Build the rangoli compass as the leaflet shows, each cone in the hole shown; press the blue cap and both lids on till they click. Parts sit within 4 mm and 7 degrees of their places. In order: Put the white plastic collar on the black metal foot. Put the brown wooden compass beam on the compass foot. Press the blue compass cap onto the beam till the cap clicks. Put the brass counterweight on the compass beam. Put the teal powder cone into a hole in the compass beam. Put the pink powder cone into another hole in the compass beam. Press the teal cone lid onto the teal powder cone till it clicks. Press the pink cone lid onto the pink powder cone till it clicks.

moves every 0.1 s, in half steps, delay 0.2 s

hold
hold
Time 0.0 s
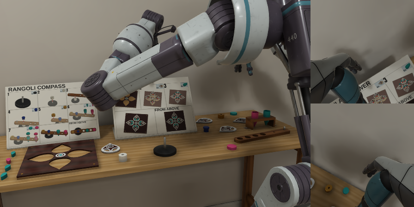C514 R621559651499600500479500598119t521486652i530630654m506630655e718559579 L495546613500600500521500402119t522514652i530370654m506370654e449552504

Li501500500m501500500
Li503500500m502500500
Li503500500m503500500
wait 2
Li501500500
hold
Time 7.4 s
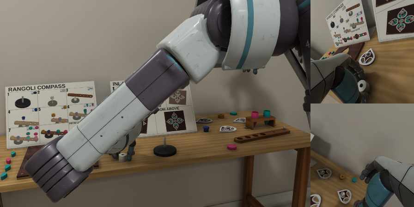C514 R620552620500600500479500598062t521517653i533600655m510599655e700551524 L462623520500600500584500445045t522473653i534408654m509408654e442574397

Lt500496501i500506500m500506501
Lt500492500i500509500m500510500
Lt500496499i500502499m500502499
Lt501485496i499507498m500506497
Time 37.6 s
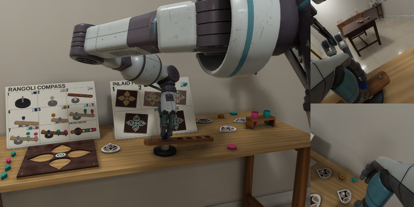C514 R620553620500600500479500598062t521517653i533599655m510599655e700551524 L506606539488599497479500598022t522463653i534421654m509419654e443511492

hold
L500500500
hold
hold
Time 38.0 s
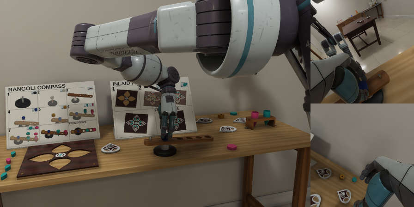C514 R620553620500600500479500598062t521517653i533599655m510599655e700551524 L506607539488599497479500598022t522463653i534421654m509419654e443511493

L500504500
L500508500
L500510500
L500514500t500480494i498509497m499511496
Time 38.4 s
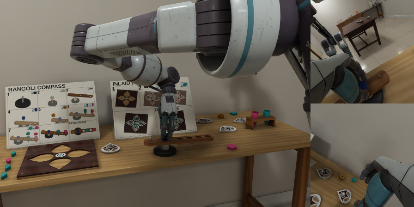C514 R620552620500600500479500598062t521517653i533599655m510599655e700551524 L506607539488599497479500598022t522463652i534421654m509419654e444511493

L500516500t501477493i498511497m499512495
L500518500t501475491i498512496m499514494
hold
L499500503t502474491m499513495
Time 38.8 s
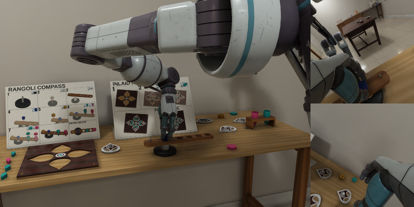C514 R620552620500600500479500598062t521517653i533599655m510599655e700551524 L506607539488599497479500598022t522462652i534421654m509420654e444511493

L500500500
hold
hold
hold
